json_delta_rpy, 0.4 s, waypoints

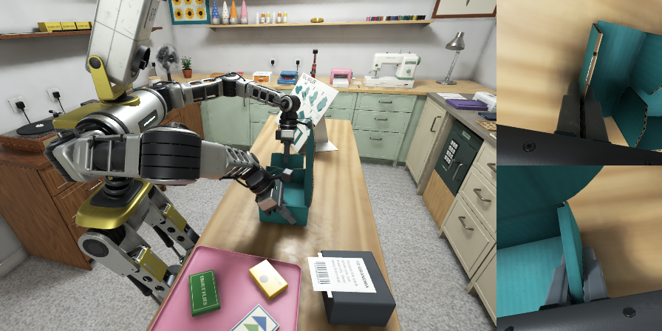R 533 -119 25, 63 -6 -78, -9 -100 1, 9. L 528 177 49, -2 -25 -97, -9 -96 25, 2. Base. Camera 465 -660 514, -9 86 -51, 100 9 -2

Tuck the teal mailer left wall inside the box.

{"right": {"position": {"x": 0.4, "y": -1.4, "z": -6.8}, "rotation": {"roll": -0.3, "pitch": -0.7, "yaw": 0.0}, "grip": 0.07}, "left": {"position": {"x": -2.0, "y": -29.0, "z": 46.8}, "rotation": {"roll": 7.9, "pitch": -0.5, "yaw": -0.6}, "grip": 0.00}, "base": {"forward": -0.1, "left": 0.0, "turn_left": 0.0}}
